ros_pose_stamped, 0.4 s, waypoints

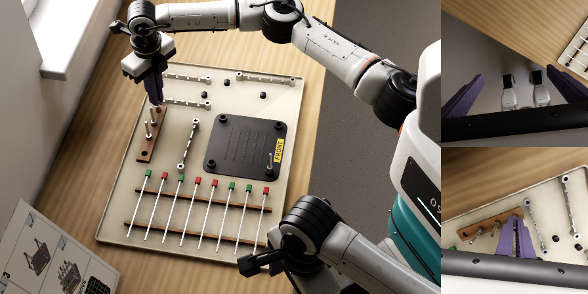R 427 -665 67, 0 0 -100, -93 -38 0, 6. L 441 24 263, 0 0 -100, 0 -100 0, 128. Camera 704 362 1260, -24 -55 -80, -90 44 -4
right_pose: {position: {x: 0.4273, y: -0.6646, z: 0.0667}, orientation: {x: -0.830, y: 0.557, z: -0.001, w: 0.002}}
right_gripper: {position: 0.0058}
left_pose: {position: {x: 0.4411, y: 0.0237, z: 0.2629}, orientation: {x: 1.000, y: 0.000, z: 0.000, w: 0.000}}
left_gripper: {position: 0.1280}

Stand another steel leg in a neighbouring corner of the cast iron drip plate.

right_pose: {position: {x: 0.4108, y: -0.6520, z: 0.1086}, orientation: {x: -0.800, y: 0.600, z: 0.003, w: 0.002}}
right_gripper: {position: 0.0000}
left_pose: {position: {x: 0.4410, y: 0.0238, z: 0.2630}, orientation: {x: 1.000, y: 0.001, z: 0.000, w: 0.000}}
